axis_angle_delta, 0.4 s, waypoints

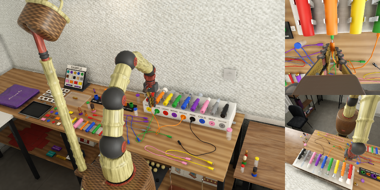R 674 119 141, 0 0 -100, 1 -100 0, 12. Base. Camera -702 -670 1319, 70 44 -57, 46 -88 -11

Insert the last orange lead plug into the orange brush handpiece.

position: 0.2 0.0 -0.3; rotation: 0.34 -0.91 -0.25 0.3; gripper: 0.0
